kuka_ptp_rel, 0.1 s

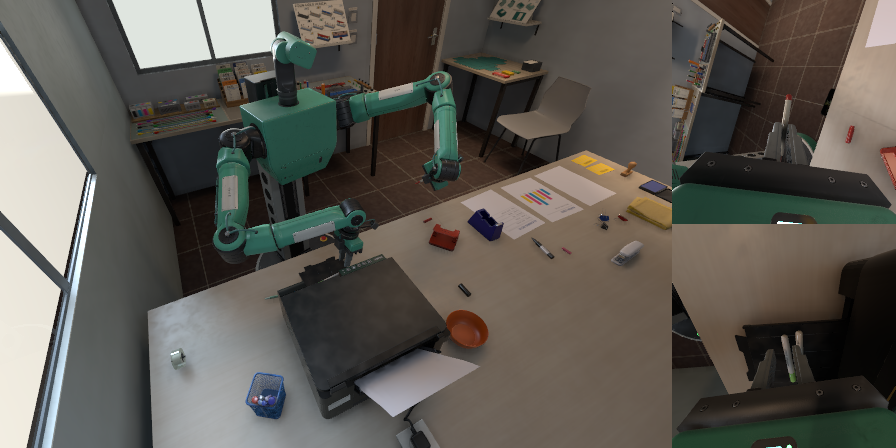R joints 72 30 -79 103 -107 103 166, 547 -118 103, -2 -13 -99, 100 -10 -1, 25. L joints 116 41 -134 97 -63 112 -56, 483 367 212, -64 42 -65, 71 0 -70, 8. Torso joints 580. Base. Camera 1121 -571 927, -60 44 -67, 61 80 -2

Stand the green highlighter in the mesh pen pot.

R: PTP_REL {A1 -1.01, A2 0.31, A3 -0.54, A4 -0.39, A5 -1.02, A6 -1.00, A7 -0.08}
L: GRIP(8.2)
